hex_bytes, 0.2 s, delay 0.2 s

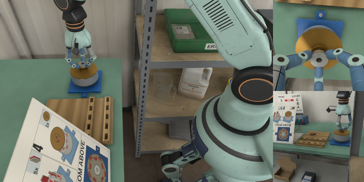R -192 491 618, 0 100 0, -93 0 38, 26, tips 0 -21 146, 20 12 146, -16 10 145. Base. Camera 584, 3 72 69, 100 -4 0

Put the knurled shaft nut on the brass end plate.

8077F57FF7FD802D1EEAD8008008007FC7F17F38007E97F6800800800
